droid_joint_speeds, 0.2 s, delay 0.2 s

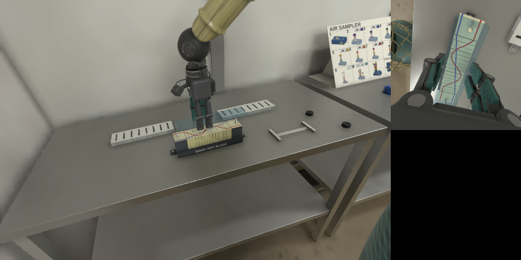R joints 141 -15 39 97 -21 -46 145, 629 219 114, -1 -1 -100, 100 -2 -1, 51. Torso joints 604. Base. Camera 95 359 457, 80 -17 -57, -27 -96 -10

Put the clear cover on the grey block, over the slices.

[-0.01, -0.01, 0.00, -0.01, -0.01, -0.01, 0.01, 0.63, 0.000, 0.000, 0.000, 0.00]
